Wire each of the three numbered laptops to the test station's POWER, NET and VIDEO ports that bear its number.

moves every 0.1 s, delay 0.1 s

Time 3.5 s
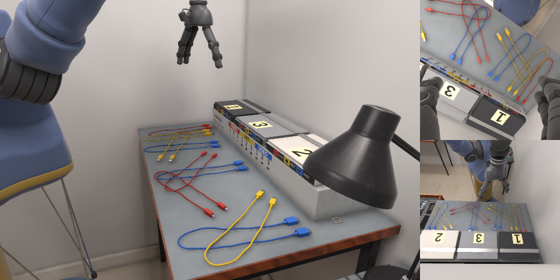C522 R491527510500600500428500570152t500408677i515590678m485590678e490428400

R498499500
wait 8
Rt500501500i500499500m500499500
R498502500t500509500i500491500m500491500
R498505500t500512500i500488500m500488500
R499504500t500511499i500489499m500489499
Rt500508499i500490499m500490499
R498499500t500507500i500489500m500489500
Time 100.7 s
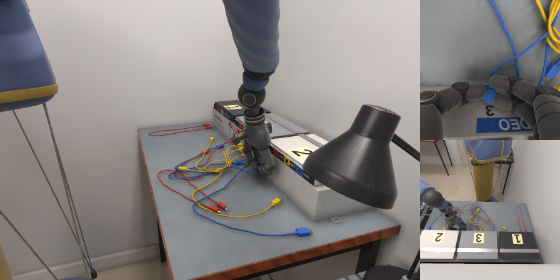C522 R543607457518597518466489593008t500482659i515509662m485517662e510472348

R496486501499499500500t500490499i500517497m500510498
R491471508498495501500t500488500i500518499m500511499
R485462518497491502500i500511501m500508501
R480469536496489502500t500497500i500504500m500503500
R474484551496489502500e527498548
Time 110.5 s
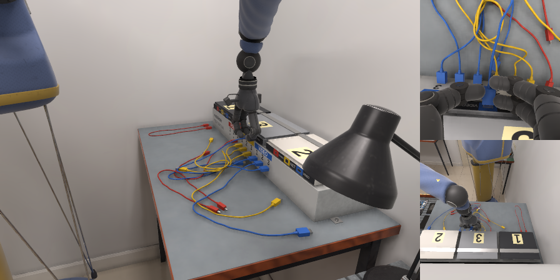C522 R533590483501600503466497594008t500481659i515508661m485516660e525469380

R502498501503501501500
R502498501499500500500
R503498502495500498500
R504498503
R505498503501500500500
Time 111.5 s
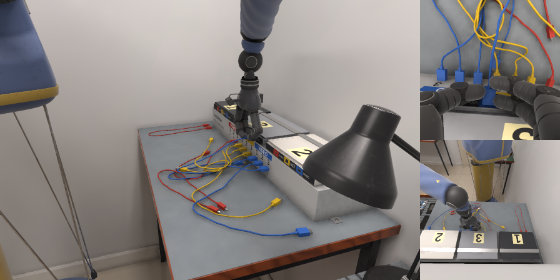C522 R534590484501600503466498594008t500481659i515508661m485516660e525469381

hold
R501498500t500523485i500481487m500479489
R498497499t500511492i500495493m500491494
R497493499t500497499i500511498m500504499
R495489496500502500500t500492501i500517500m500509500
R488483483499509499500t500490502i500518501m500509500
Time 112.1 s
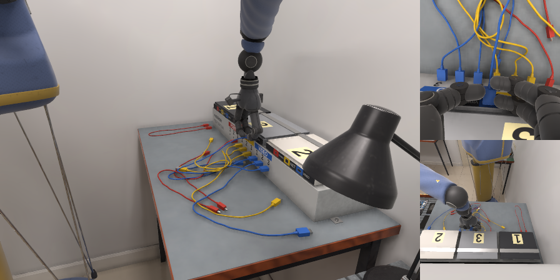C522 R534589484501600503467498594013t500481657i515513659m485519660e525469380

R481481466498518499500t500493501i500511501e489494469
R476486452498525499500t500498500i500503500m500502500e484496459
R475494444497528499500e480500454
R474499442496529499500e479503456
R475499442496530500500e477502457
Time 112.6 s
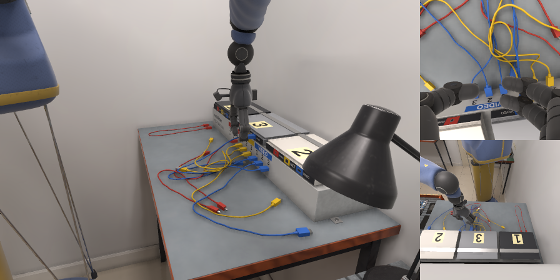C522 R525583464504600500500500600031t500473659i515526660m485526660e518467363

R475501443496529500500
R476504444496527500500
R478513451496524501500
R482522459497520501500
R487529470498514501500
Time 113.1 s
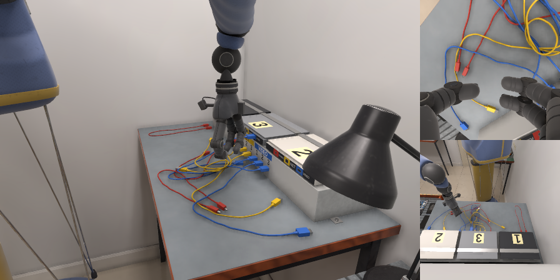C522 R512588432501600491552507585030t500473659i515526660m485526660e503469338

R490533478499510500500
R492535482499508500500
R492534485499507500500
R493526488499505500500
R495517491500503500500
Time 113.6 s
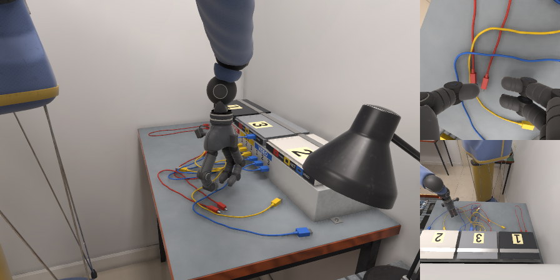C522 R508606421499599489566509574030t500473659i515526660m485526660e502472336

R497507496
hold
R499499500500500500500
hold
R499499501500503500500
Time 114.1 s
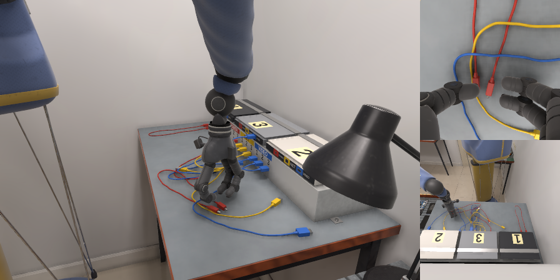C522 R508610419498599489568509573030t500473659i515526660m485526660e502472336

R499499500500514498500
R499501499500526497500
R499503499499532497500
R499505500499531497500
R499508500499519498500
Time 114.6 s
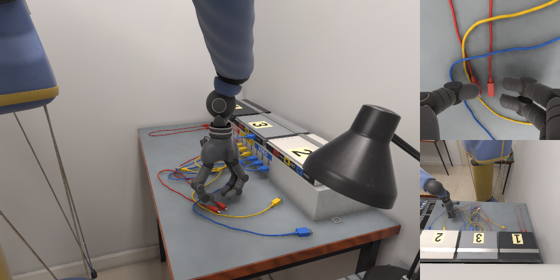C522 R508611419498599489588507548030t500473659i515526660m485526660e502472336

R499509500500507499500
R499508500
R498506500
Rt500499501
Rt500497502
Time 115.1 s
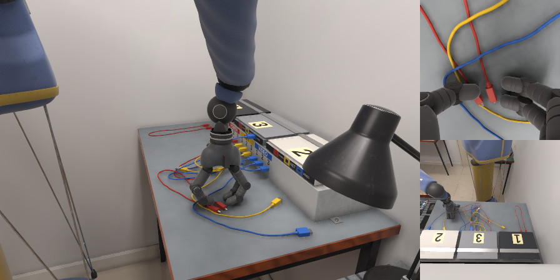C522 R508615419497599489595506531029t500475656i515526660m485526660e503473338

Rt500497503
Rt500496504
R499503499t500501504i500496500m500496500
Rt500503503i500495500m500495500
R499504499i500495500m500495500
